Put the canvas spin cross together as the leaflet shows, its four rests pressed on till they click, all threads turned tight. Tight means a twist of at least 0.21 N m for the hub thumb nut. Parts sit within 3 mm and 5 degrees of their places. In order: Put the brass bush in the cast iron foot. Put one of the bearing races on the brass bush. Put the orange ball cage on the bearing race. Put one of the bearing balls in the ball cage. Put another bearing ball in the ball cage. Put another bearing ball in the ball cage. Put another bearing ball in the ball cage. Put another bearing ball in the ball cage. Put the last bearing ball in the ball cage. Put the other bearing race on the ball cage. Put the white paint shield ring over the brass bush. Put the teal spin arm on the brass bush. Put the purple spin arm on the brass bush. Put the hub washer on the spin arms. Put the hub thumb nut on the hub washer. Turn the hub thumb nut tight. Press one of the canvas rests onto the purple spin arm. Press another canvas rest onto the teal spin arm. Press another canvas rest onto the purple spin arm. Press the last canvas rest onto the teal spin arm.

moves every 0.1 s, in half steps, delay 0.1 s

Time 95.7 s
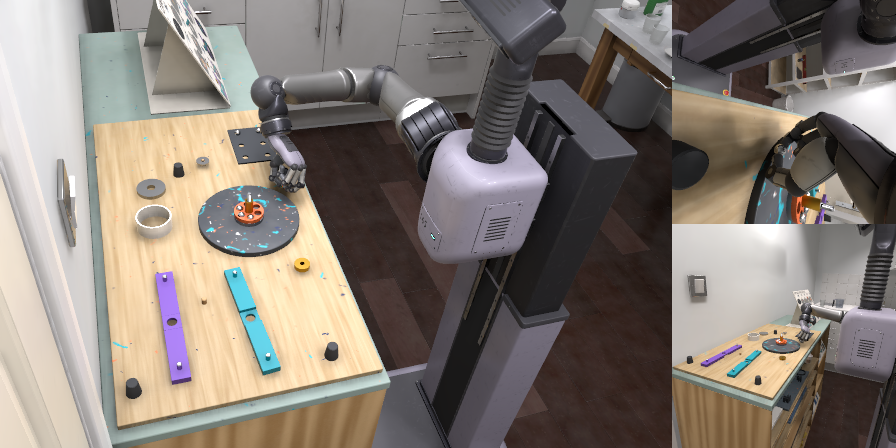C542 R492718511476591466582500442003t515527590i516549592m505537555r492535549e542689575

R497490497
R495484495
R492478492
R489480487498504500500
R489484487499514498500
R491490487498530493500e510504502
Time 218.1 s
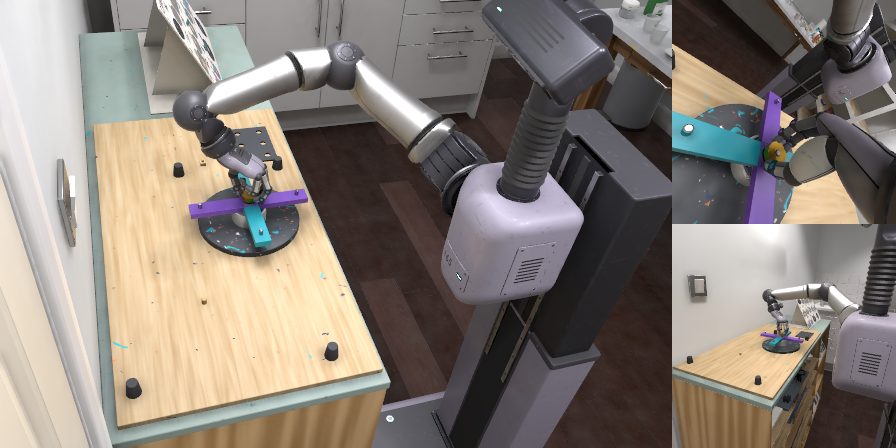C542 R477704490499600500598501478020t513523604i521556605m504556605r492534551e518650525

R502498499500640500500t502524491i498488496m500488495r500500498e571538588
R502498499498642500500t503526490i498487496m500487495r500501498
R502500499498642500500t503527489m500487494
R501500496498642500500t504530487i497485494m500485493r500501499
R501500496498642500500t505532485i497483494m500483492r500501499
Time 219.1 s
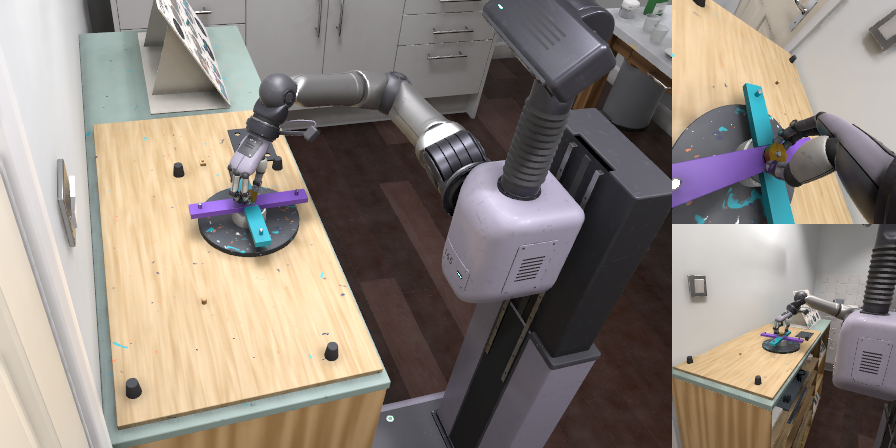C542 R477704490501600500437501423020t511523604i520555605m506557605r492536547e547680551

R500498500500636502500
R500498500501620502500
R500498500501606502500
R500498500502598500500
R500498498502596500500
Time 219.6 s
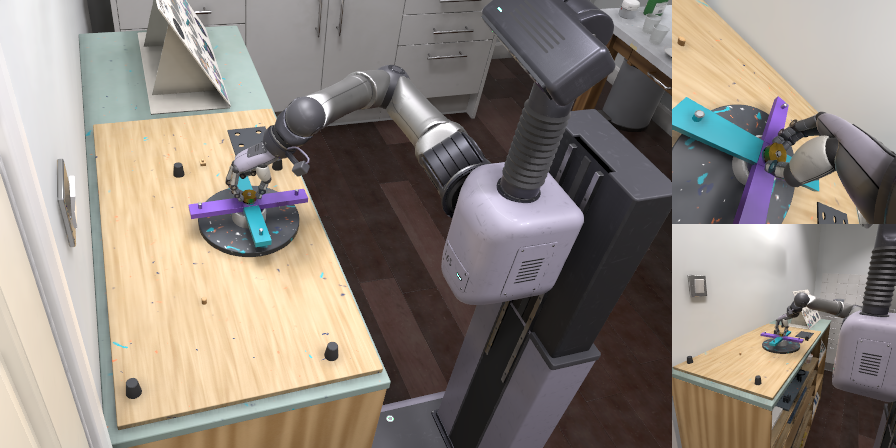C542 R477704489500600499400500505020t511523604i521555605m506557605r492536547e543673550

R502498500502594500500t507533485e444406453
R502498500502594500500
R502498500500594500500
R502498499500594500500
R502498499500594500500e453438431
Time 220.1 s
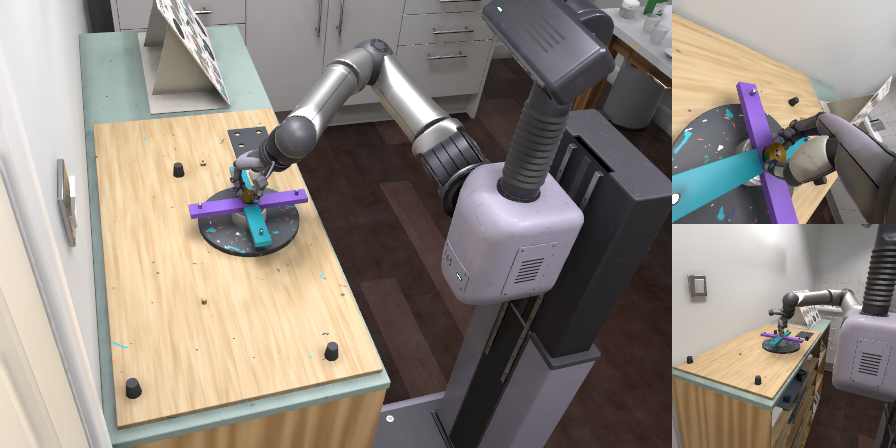C542 R477704490500600500426500568020t513523604i521555605m506557605r492536547e531655540

R502498499502594500500e461432424
R502498499502594500500e470426421
R502498499502578500500e482438432
R504498499500548502500
R502496499500522502500t512533484i496482493
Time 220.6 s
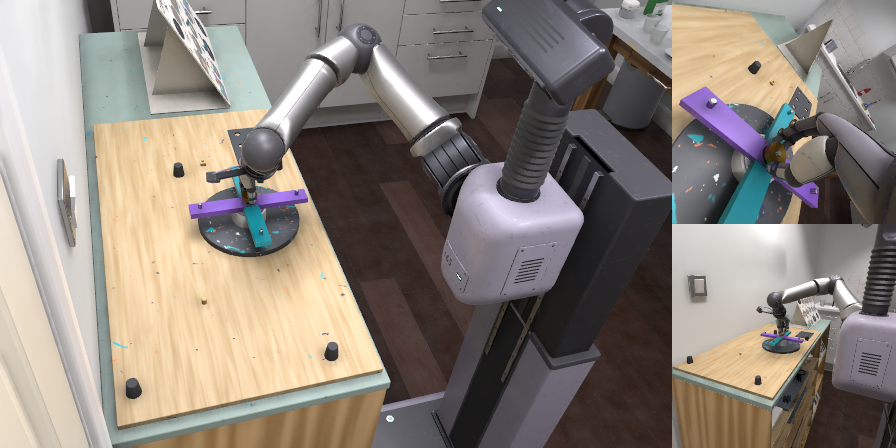C542 R477704489501600500484500599019t508524604i521555605m506556605r492536547e523641525

hold
hold
R500498498
Rt511526490i497486495m498487495
Rt504509498i499495499m499495499e501494496
Rt500499500i500501500m500501500
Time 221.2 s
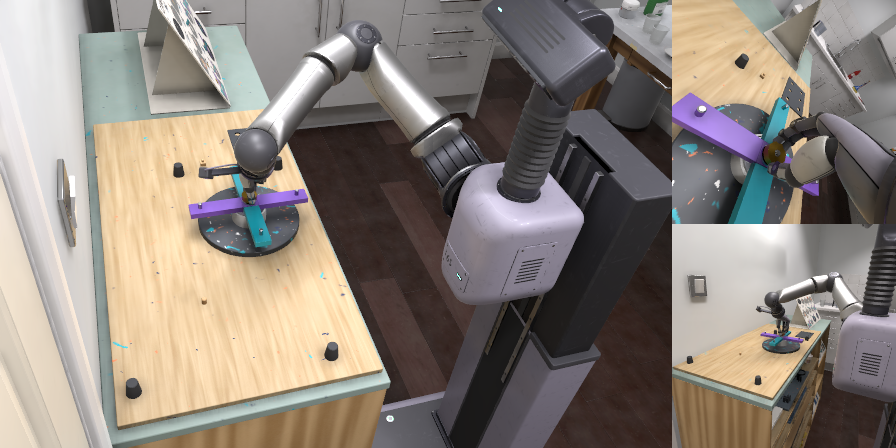C542 R477704490500600500493500600019t507524604i520556605m506556605r492536547e523639523

Rt500498500i500502500m501502500
Rt501497500i500503500m501503500
Rt501496500i500504500m501504500
Rt503492500i500507500m500508500r500499504
Rt504494501i500505500m499505500
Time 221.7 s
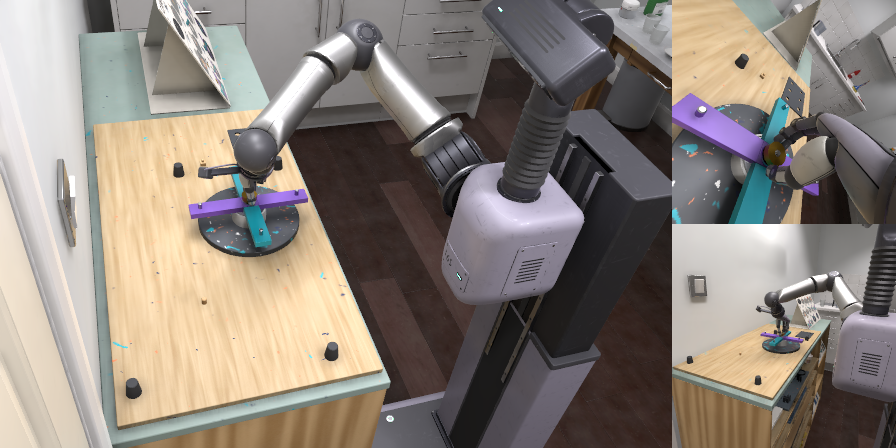C542 R477704489500600500494500600028t507519604i521560606m507560605r492536547e523638522

Rr500500505
R502492500t503502501i499498500m499497500r500499505e505488495
R500478500t502503500e513474491
R492468506r500499503e515470489
R480466516i500499500
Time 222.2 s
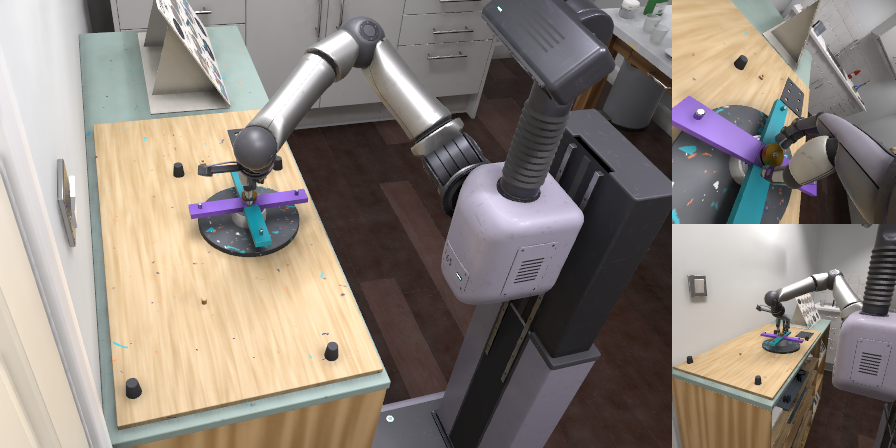C542 R477702490500600500494500600033t512516605i520562606m506562605r492534554e524636521

R471472524500496500500
R467484527500486500500
R461496532500468500500
R446506544500446500500
R425516560500430500500e518538554
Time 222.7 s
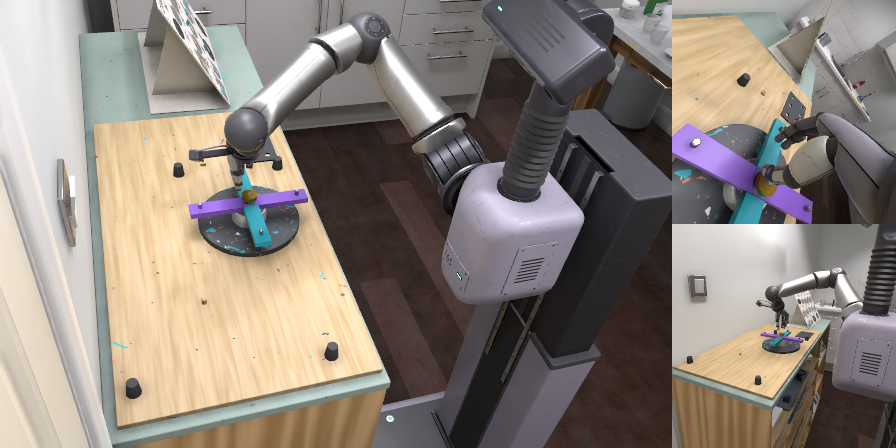C542 R470698495500600500483500598031t512517604i520561606m505561605r492534555e526635522

R409526574502422500500e516552560
R399536582501418502500
R392540587501418502500
R397540584501422502500
R407534576501430502500
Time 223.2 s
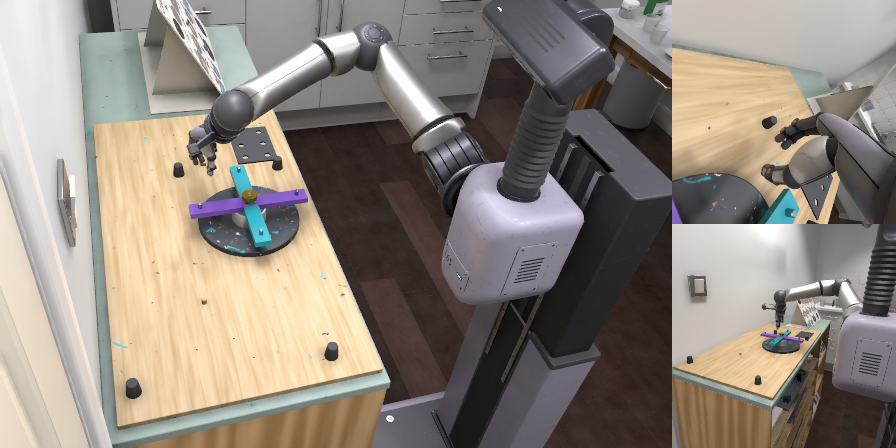C542 R450705511501600499432501574031t512517604i520561606m505561605r492534555e529644533

R425528562501444502500
R448518543501460502500
R469510525500476502500
R485504513500486502500
R493502504
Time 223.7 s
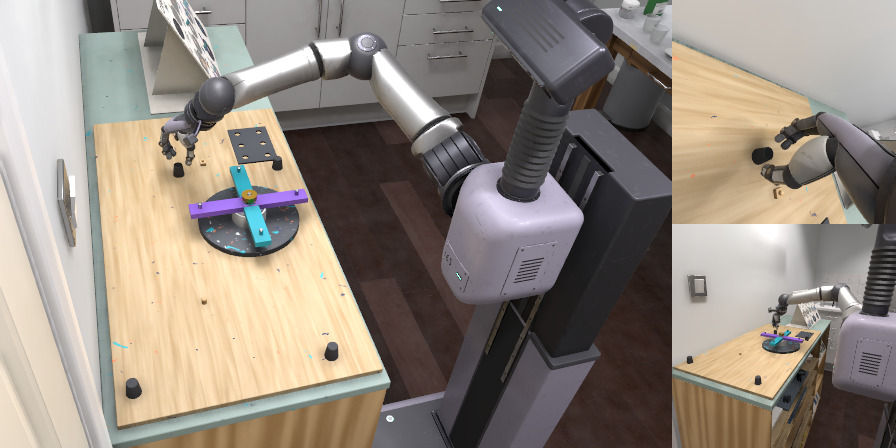C542 R437710522501600500412501547031t512517604i520561606m505561605r492534555e528651536

hold
hold
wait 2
R502504499
R500510498
R500520498
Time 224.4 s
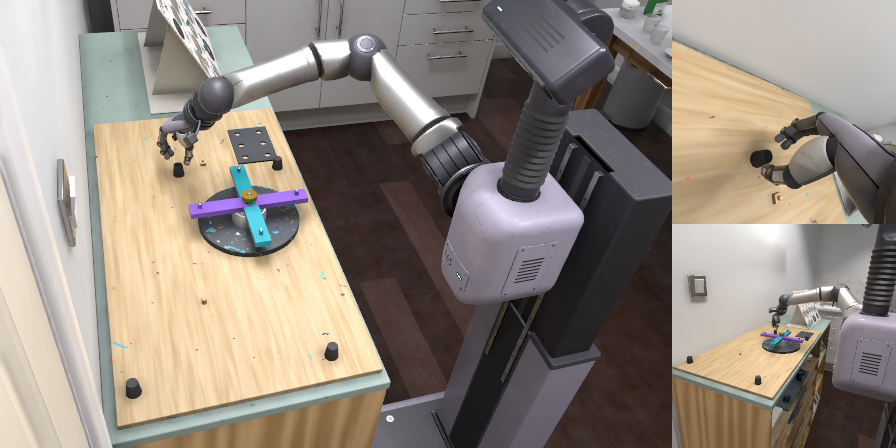C542 R436711523500600500411500546031t512517604i520561606m505561605r492534555e528651536

R500524498t500504500i500495500m500496500
R500524498i500494500m500495500
R500520498t500505500i500494500m500495500
R500512498t500504500i500494500m500495500
Rt500504500i500494500m500495500
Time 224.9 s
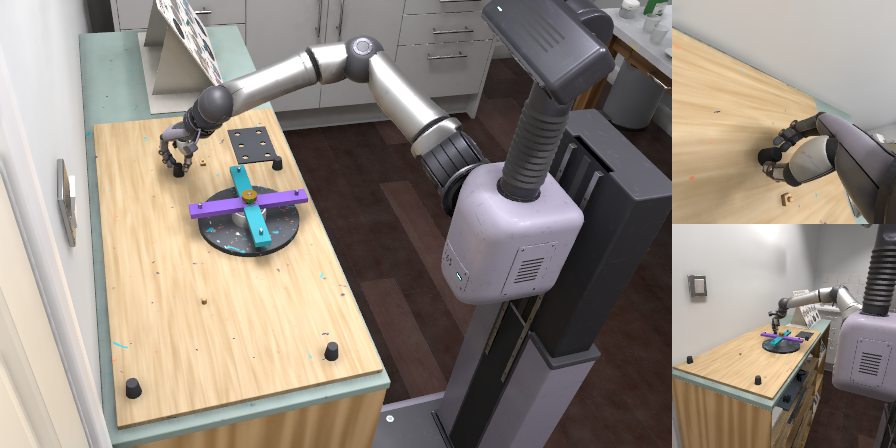C542 R436716523500600500411500546022t513522604i520555606m505556605r492534555e527652536

Rt500504500i500494500m500495500
Rt500504500i500493500m500495500
Rt500499500i500499499m500495500
Rt501504499i499497499m500499499
Rt501509497i499496498m500498498r500500499
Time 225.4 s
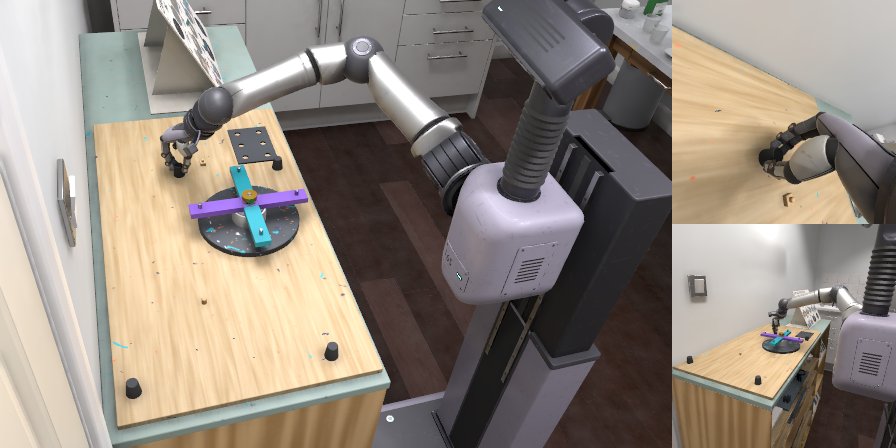C542 R436716523500600500411500546015t512522605i520550606m506550606r492534555e526652535

Rt501513496i499494498m500498498r500500497
Rt501510498i499495499
Ri499495498
R503492497i499494498m499496498r500500498
R503482495r500500498
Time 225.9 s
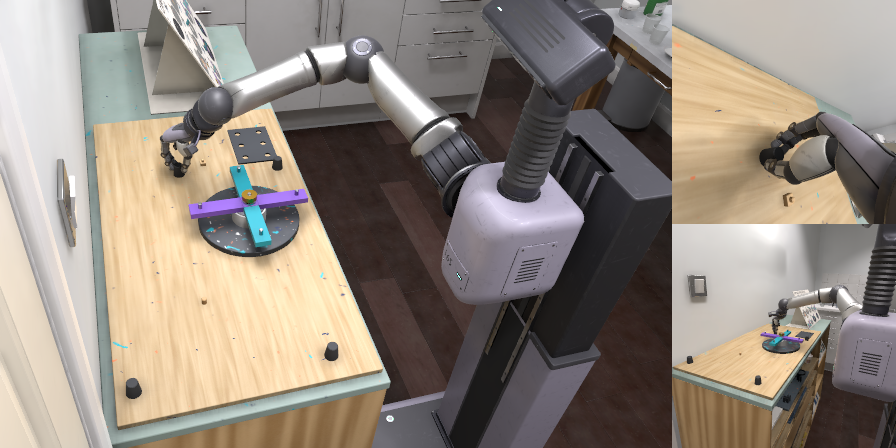C542 R436716523500600500411500546014t512524605i520550606m506551605r492534553e526653535

R507474489t502510497r500500498e507500506
R509468482m500496499r500500498
R516464467r500500498
R525460449r500500498
R536454422r500501498
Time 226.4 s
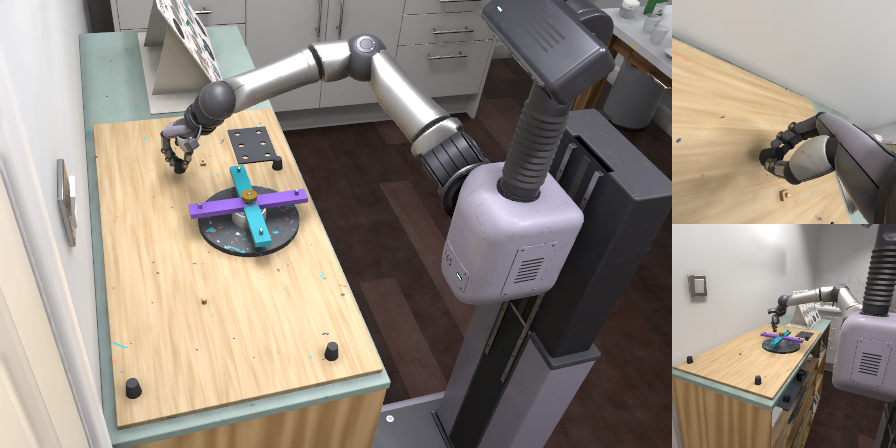C542 R437711519500600500411500546013t512525604i520550606m505551605r492534549e528652536

R545448400t501511497i498493498
R551444385e501460480
R557444378e497456470
R556450380t502512497m500495498r500501499e494456466
R553460387e491458461
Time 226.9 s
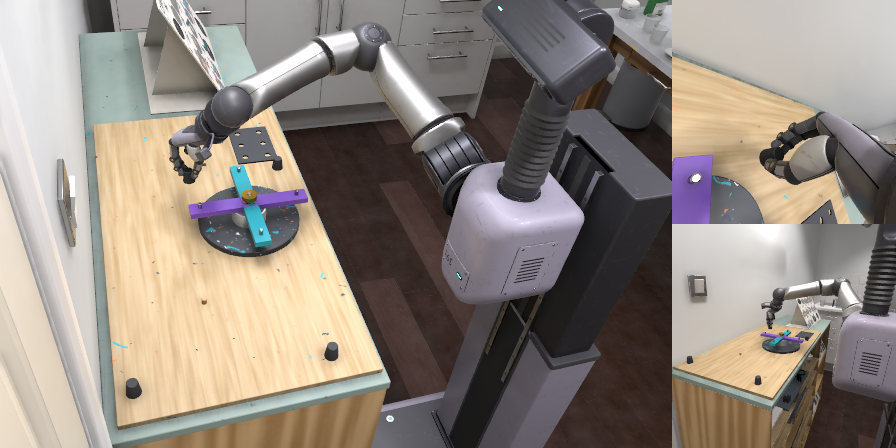C542 R447700497500600500411500546013t512525604i520550606m505551605r492535548e528644533

R541478409
R527498441
R516510469
R507512487
hold
